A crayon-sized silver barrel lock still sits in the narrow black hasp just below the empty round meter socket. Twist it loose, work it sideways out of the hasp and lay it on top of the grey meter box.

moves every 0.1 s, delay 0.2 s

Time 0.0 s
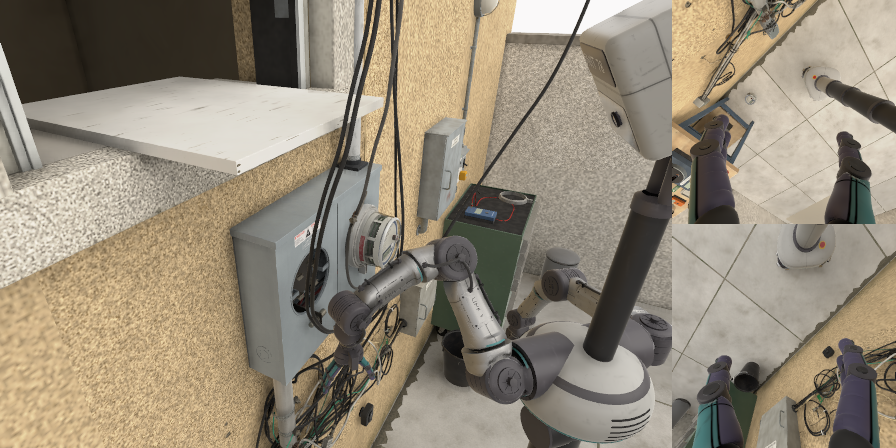C528 R641758502500600500404500473083t500450596i508549597m492549597e650666477 L505667397500600500596500527083t500550596i508451597m492451597e554611422

hold
L499503499497502501500t500496500i500504500m500504500
L496507497493506504500t500493500i500507500m500507500
L492513497488511508500t500490500i500510500m500510500
L489519498484515511500t500489500i500510500m500510500
L486523502483517514500t500491500i500511500m500511500
L484526508484518516500t500493500i500511500m500511500
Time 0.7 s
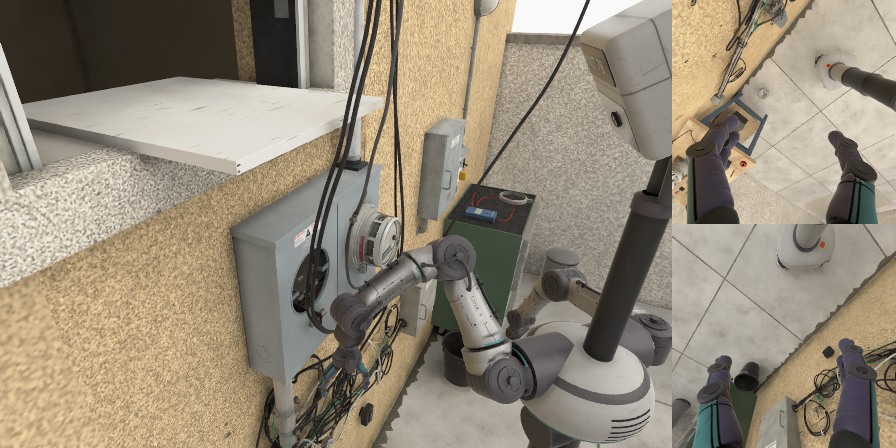C528 R641758502500600500404500473083t500450596i508549597m492549597e650667477 L503671396491599488598511515070t500541596i508460597m492460597e554613424

L484529516488518518500t500495500i500511500m500511500
L484531522493517521500t500495500i500511500m500511500
L486530522498517522500t500494500i500505500m500505500
L489527519502519521500t500493500i500505500m500505500
L494520517507521518500t500492500e459485419
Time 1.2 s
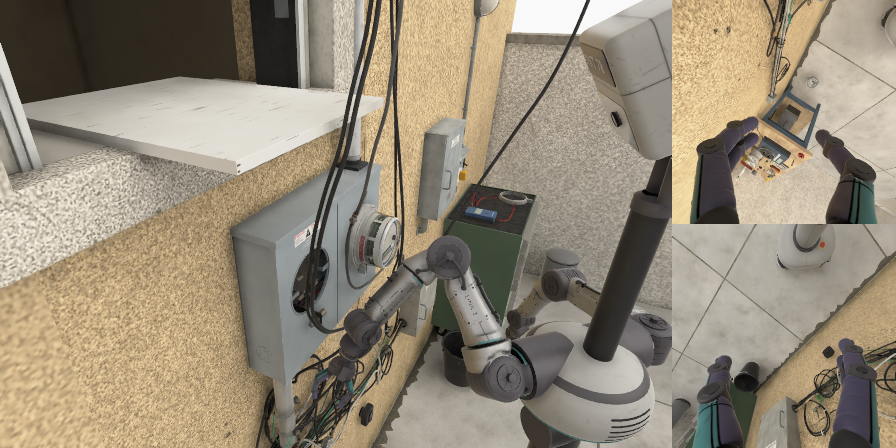C528 R641758502500600500404500473083t500450596i508549597m492549597e650667477 L494686404454585476588542479044t500531596i508475597m492475597e556616430

L498514516511523515500t500497499i500506499m500506499e463500426
L503509516515524512500t500480494i500518495m500518495e475508450
L509505518518524508500t500498500i500500499m500500499e486508474
R501500501 L515500521520523504500t500501501i500495501m500495501e494504490
L518496524521522501500e498502496
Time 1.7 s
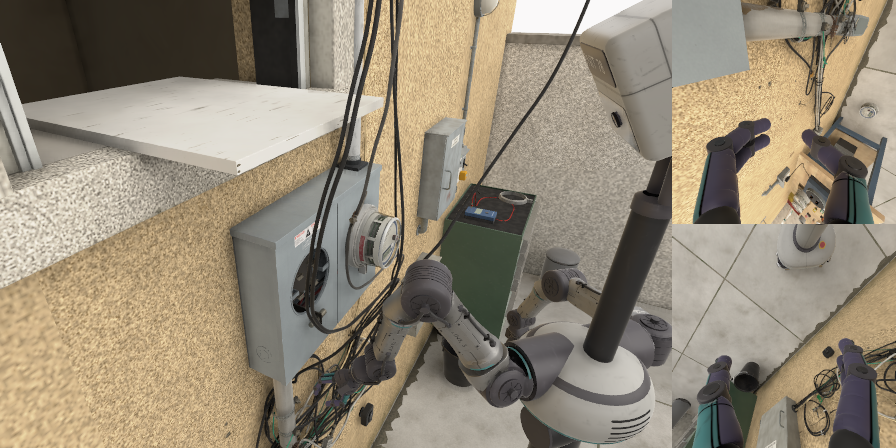C528 R641758502500600500404500473083t500450596i508549597m492549597e650667477 L492695413430570515561569461017t500516594i508487595m492487595e539612398

L518489526522521498500e502499499
L517481529522520496500e506495501
L515472533520519495500e512490505
L511464535517518495500e519487509
L506461532512514496500e523486510
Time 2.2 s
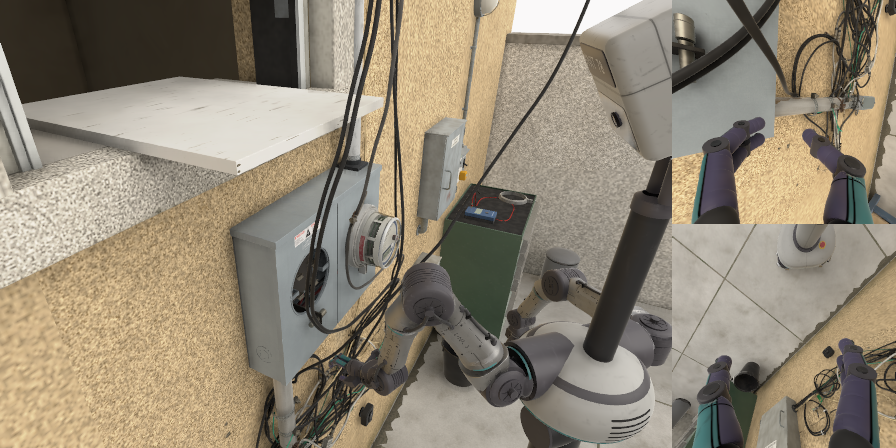C528 R641758502500600500404500473083t500450596i508549597m492549597e650666477 L502689428446555564548582471030t500521596i508479597m492479597e539612396

L502464526507510497500e524487511
L500470518503507498500e522490513
L500478513502504499500e518494515
L500486508501502499500e511497511
L500494503e505499505
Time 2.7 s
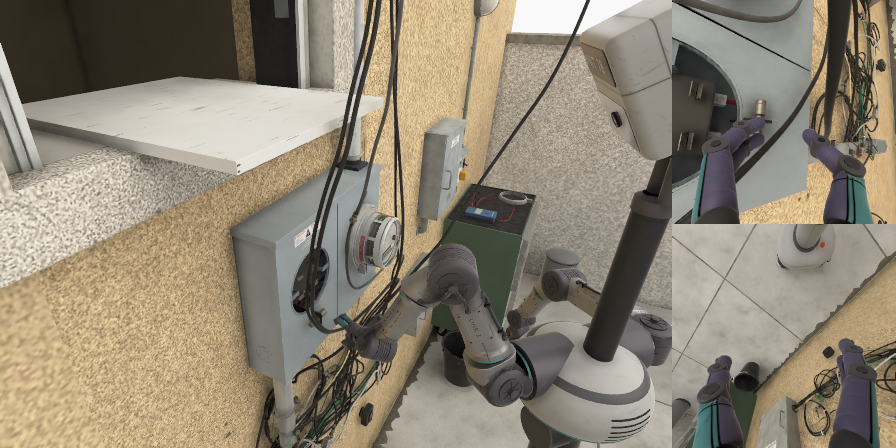C528 R641758502500600500404500473083t500450596i508549597m492549597e650667477 L504672441463546581548584474030t500521596i508479597m492479597e550606401

hold
hold
L499500502501500502500t500499500i500501500m500501500
L491504512505499509500e490509519
L483509522508498517500t500491498i500507499m500507499e482519537
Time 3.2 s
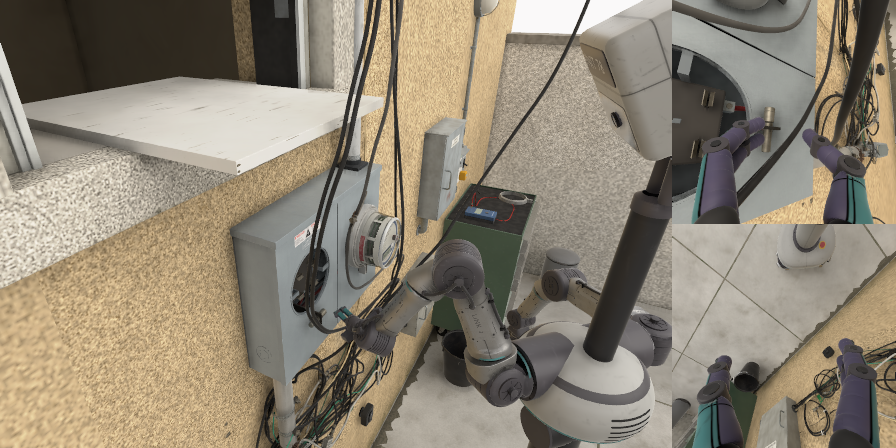C528 R641758502500600500404500473083t500450596i508549597m492549597e650666477 L504669443465546582548584473030t500521596i508479597m492479597e553605404

L479511524508497519500t500498500i500501500m500501500e480524539
L481510522508497516500t500495499i500504499m500504499e481523528
L484508517506498512500t500502500i500499500m500499500
L487506513504499508500t500502500
L490504510502500504500
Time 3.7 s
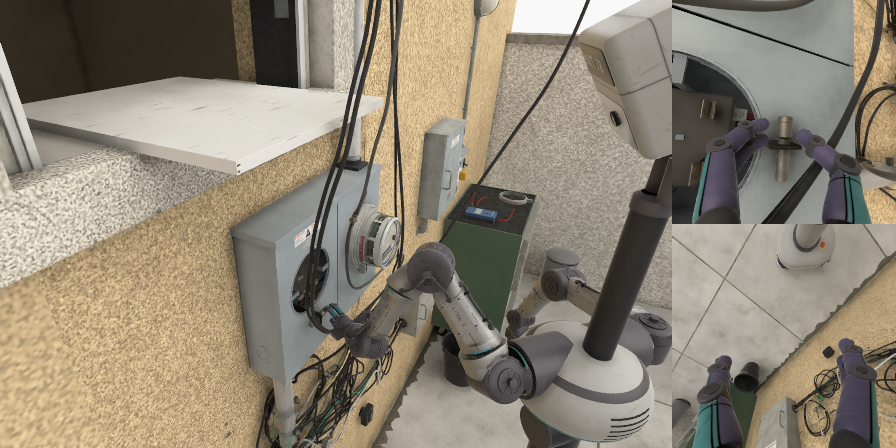C528 R641758502500600500404500473083t500450596i508549597m492549597e650666477 L495673454453524585524596487021t500516595i508483596m492483596e545614418

L493503507501500502500
hold
L499500501
hold
hold
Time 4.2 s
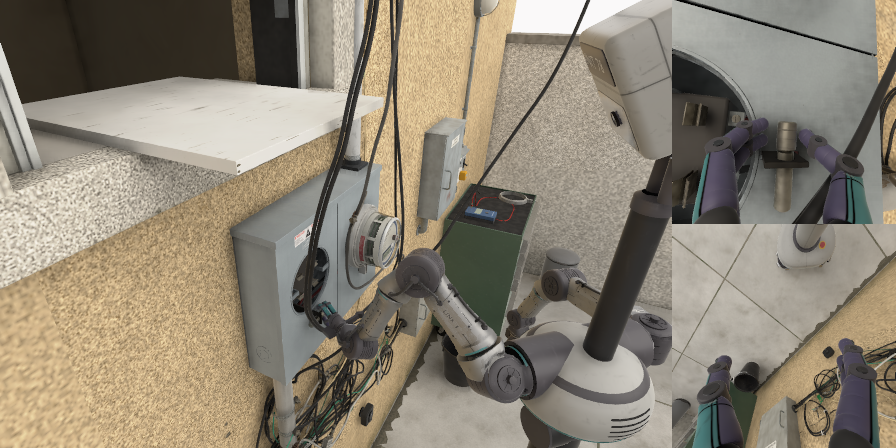C528 R641758502500600500404500473083t500450596i508549597m492549597e650667477 L491675458451518585518598489024t500518596i508482596m492482596e541619422

hold
hold
hold
L500500499500500498500t500497500i500503500m500503500
L500499499499500497500t500496500i500504500m500504500
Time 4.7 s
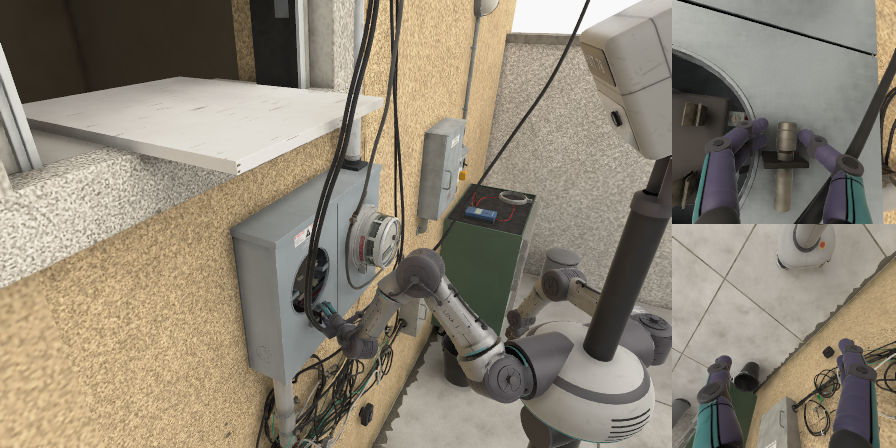C528 R641758502500600500404500473083t500450596i508549597m492549597e650667477 L491675458451518585518598489025t500518596i508482596m492482596e541619422

L500499500498500497500i500504500m500504500
L501499500498500498500t500496500i500504500m500504500
L501499500499500498500t500501500i500504500m500504500
L500499500499500498500i500504500m500504500
L500500500500500500500i500504500m500504500
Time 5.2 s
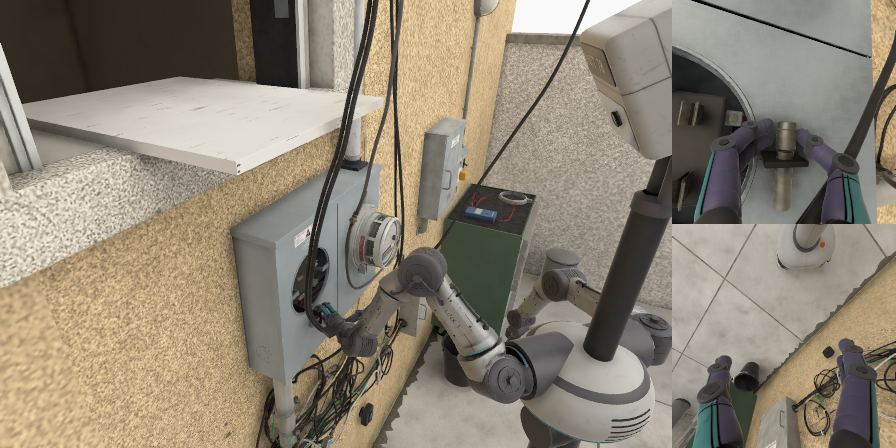C528 R641758502500600500404500473083t500450596i508549597m492549597e650667477 L491675458452523585522597487017t500515596i508487596m492487596e542618421

L500500500501500502500i500504500m500504500
L500501500505500509500i500504500m500504500
L501502500510500517500i500505500m500499500
L500502499512500521500t500492498i500506498m500506498
L500502500512500522500t500476488i500519490m500519490
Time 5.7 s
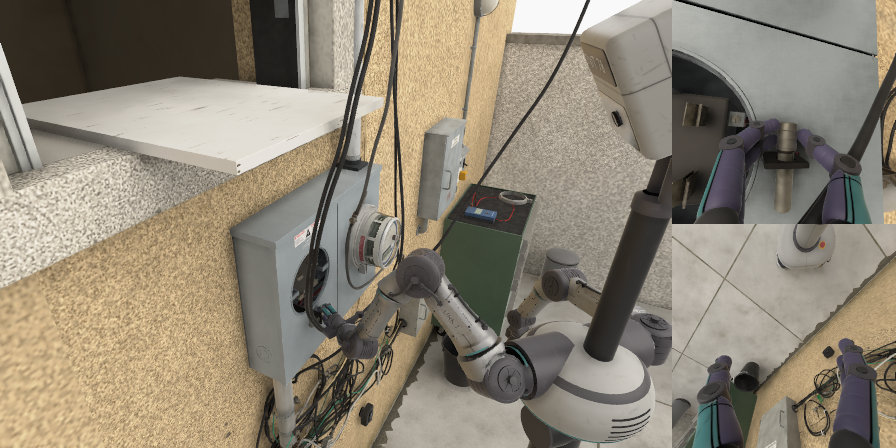C528 R641758502500600500404500473083t500450596i508549597m492549597e650666477 L491675458450515586515599492014t500517596i508491597m492491597e541619422

L500502500513500523500t500466473i500529479m500529480
L500502500513500523500t500465468i500531475m500531476
L499502500512500522500
L500501499512500521500t500467470e485528499
L500501500511500519500e485524493
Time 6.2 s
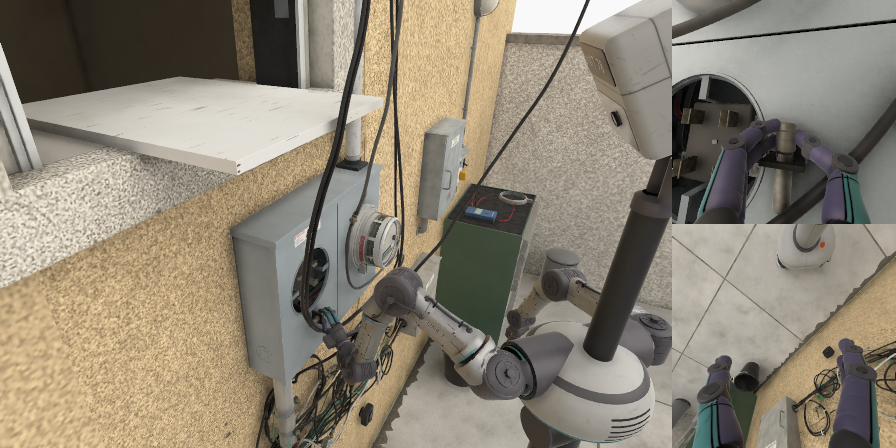C528 R641758502500600500404500473083t500450596i508549597m492549597e650667477 L491675459452475584475596514008t500512594i508492597m492493597e531632424

L499500500509500515500e487519491
L499500499505500509500
hold
hold
L499499500
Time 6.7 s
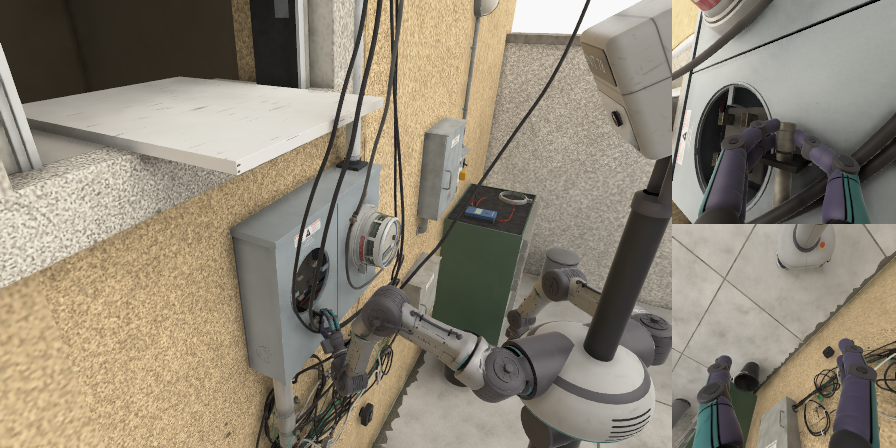C528 R641758502500600500404500473083t500450596i508549597m492549597e650666477 L491676458461452579452584527008t500512594i508492597m492492597e525643422

hold
hold
hold
hold
hold
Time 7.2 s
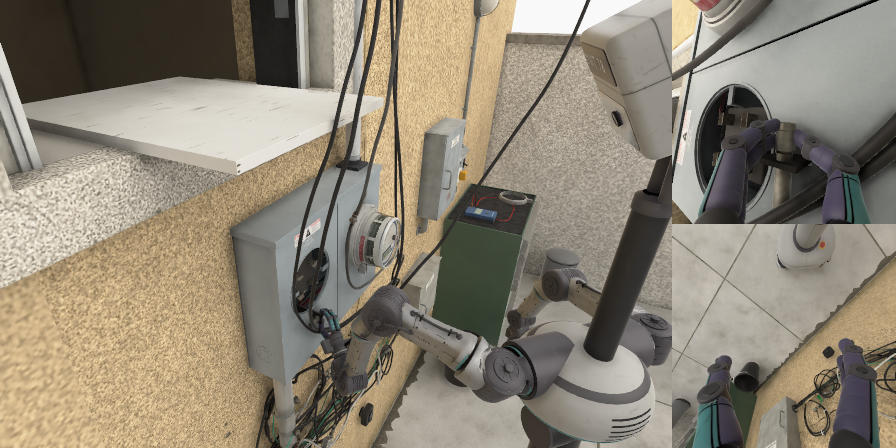C528 R641758502500600500404500473083t500450596i508549597m492549597e650667477 L491676458461453579452584527008t500512594i508492597m492492597e525643422

hold
hold
hold
L499500499502501503500
L499501499502501504500t500472480i500525484m500524483e495508495
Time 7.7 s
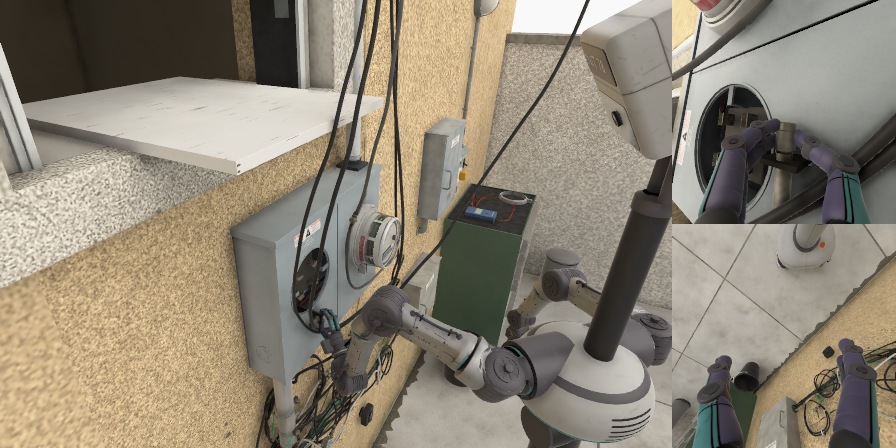C528 R641758502500600500404500473083t500450596i508549597m492549597e650667477 L491676458461453579452584527008t500512594i508492597m492492597e525643422

L499501499502500503500t500488495i500508495m500508495
L498501499501500501500t500504502i500493500m500493499e496502493
Lt500506502i500489500m500490499e496501493
L498500501500501500500t500507502i500489501m500490500
L499499502499501498500t500506501i500494500m500494500e498497494
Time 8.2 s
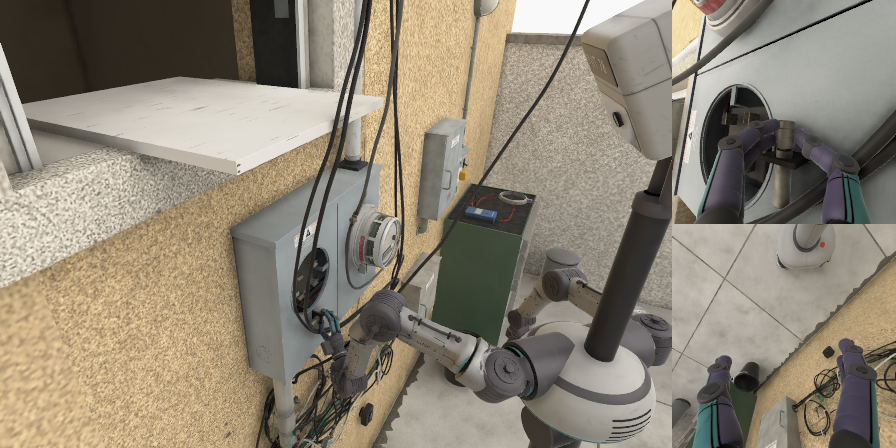C528 R641758502500600500404500473083t500450596i508549597m492549597e650666477 L491676458462450578450582528013t500514595i508490596m492488597e524644420

L499499502498501496500t500505501i500498500m500498500e498494491
L500500501496501491500m500501500e499489489
L501500500493501487500m500501500e501484487
L507501498491501485500t500503500
L512501495491500484500
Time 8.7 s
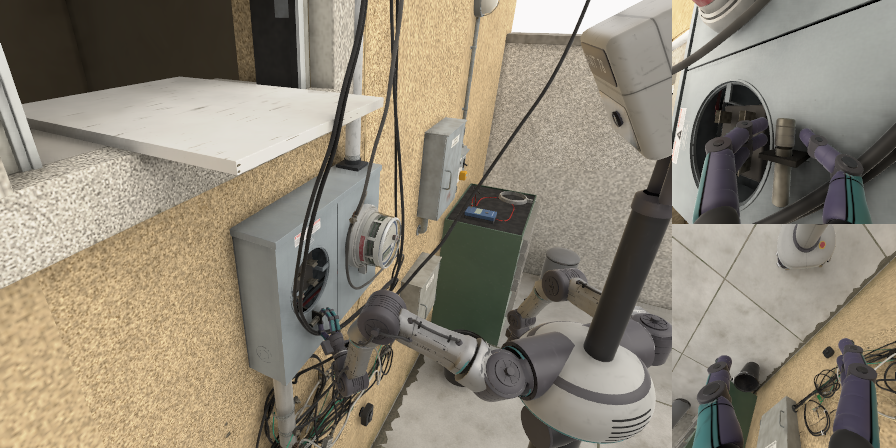C528 R641758502500600500404500473083t500450596i508549597m492549597e650667477 L491676458460455580455586525026t500519596i508482597m492482597e522642416

L513493494491500483500t500501500
L509485495491500484500t500498500
L500486498494500490500
L493491503
L492497504
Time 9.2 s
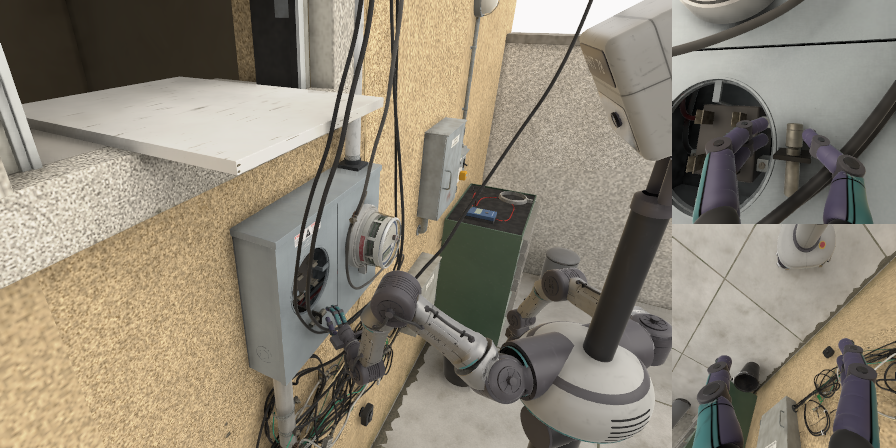C528 R641758502500600500404500473083t500450596i508549597m492549597e650666477 L495674456451482585482598510028t500521596i508482597m492482597e528628412

L494501503t500498499
L494501503
L493500504t500497500
L491499504t500497500
L490499505t500496500
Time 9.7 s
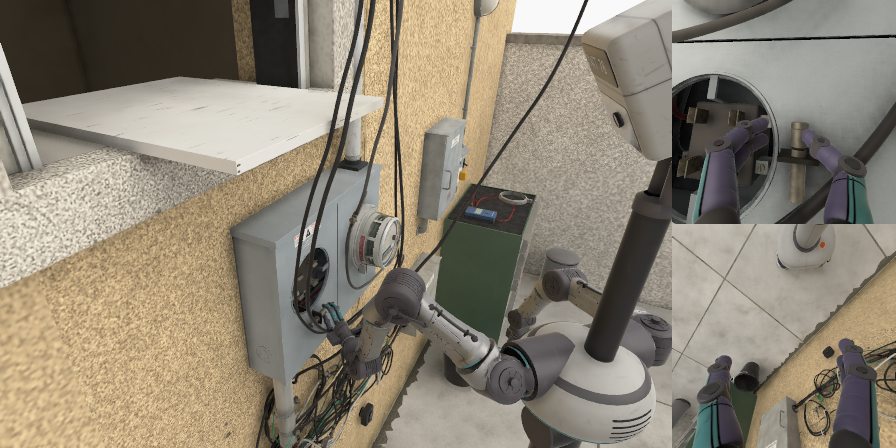C528 R641758502500600500404500473083t500450596i508549597m492549597e650666477 L493672457450486586486599508027t500520595i508482597m492482597e530626412

L493506504t500493500
L498513501t500491499
L507511497t500493499
L513504494t500499500
L514494493t500502500
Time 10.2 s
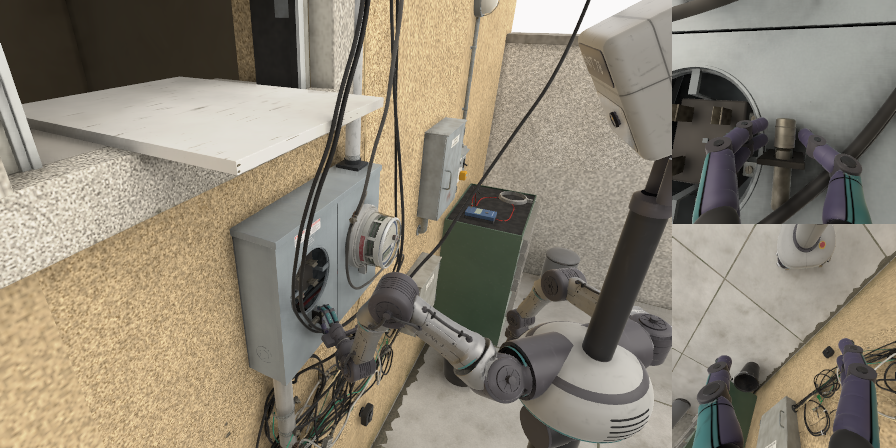C528 R641758502500600500404500473083t500450596i508549597m492549597e650666477 L490675458450485586485599508024t500517596i508482597m492482597e528629412

L510486494t500503500
L502487499
L494492503
L492497504
L494500503
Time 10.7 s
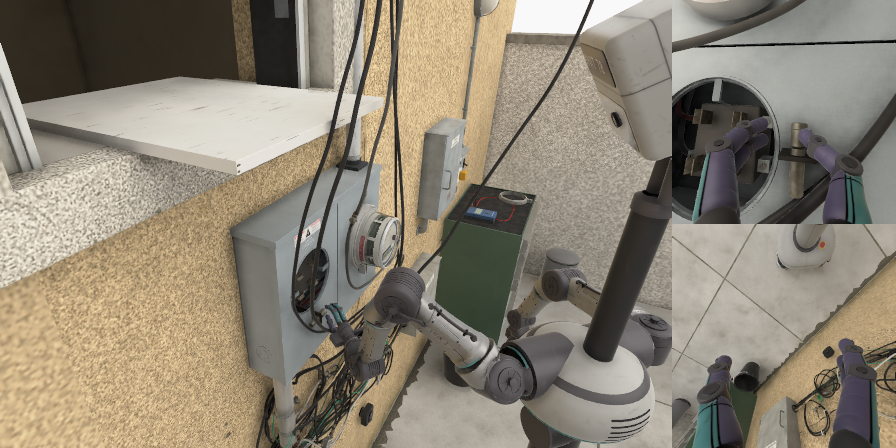C528 R641758502500600500404500473083t500450596i508549597m492549597e650666477 L495672456450485586485599508024t500518596i508482597m492482597e530625412

L493501503
L492501504t500497500
L492499505t500497501
L491499505t500495501
L493506503
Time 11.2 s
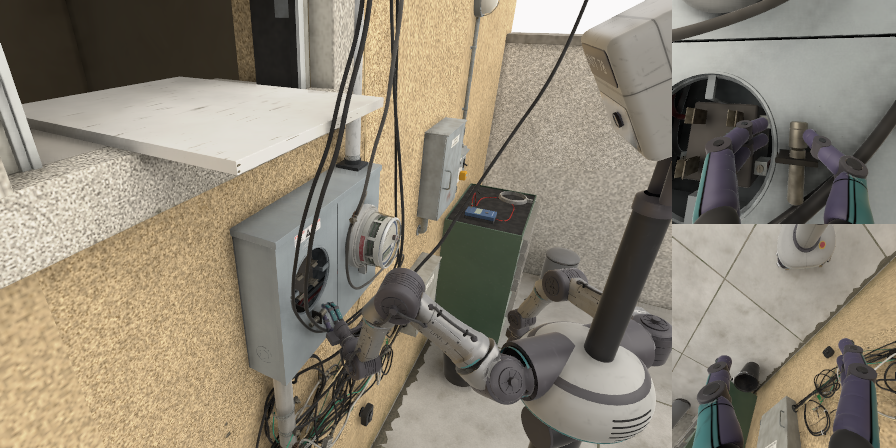C528 R641758502500600500404500473083t500450596i508549597m492549597e650666477 L493673457450486586486599508029t500522596i508482597m492482597e530626412

L498513501t500491499
L507511497t500493499
L513504493t500500499
L514494492t500502500
L510486494t500503500
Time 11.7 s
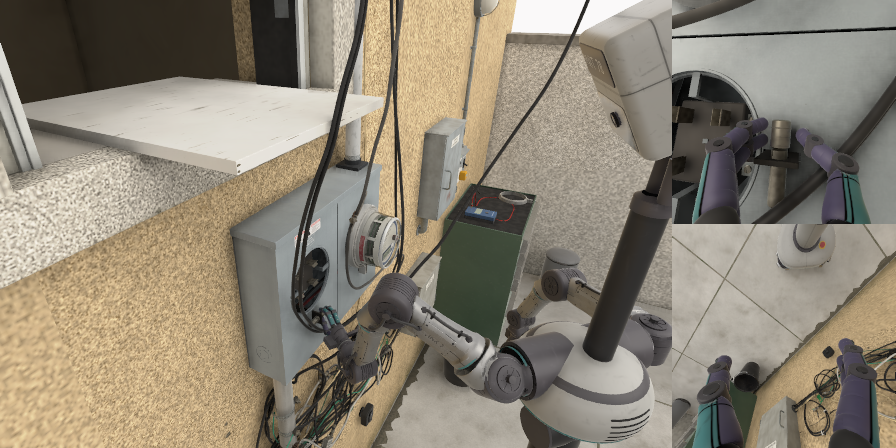C528 R641758502500600500404500473083t500450596i508549597m492549597e650666477 L492676458450485586485599508022t500515596i508482597m492482597e527630413

L502487499
L494492504
L492497504
L494500503
L493501504
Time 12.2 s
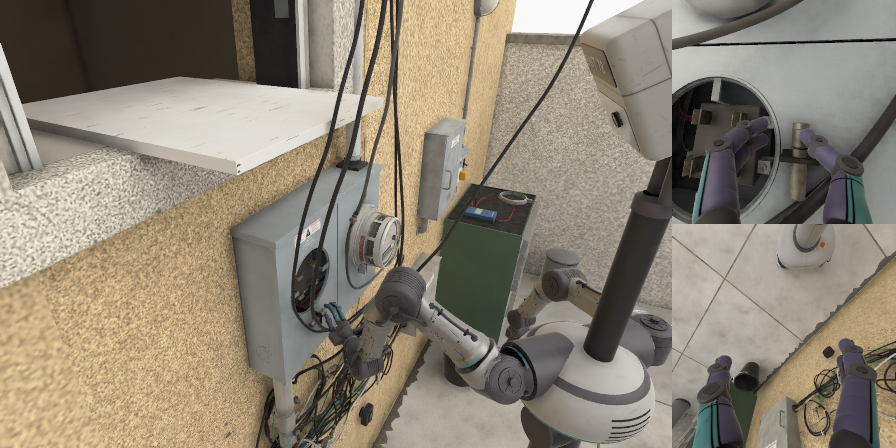C528 R641758502500600500404500473083t500450596i508549597m492549597e650666477 L494672457450485586485599508027t500520596i508482597m492482597e530625412

L492500504t500497500
L492499505t500497500
L491499505t500494500
L493506504t500492499
L498513501t500491499
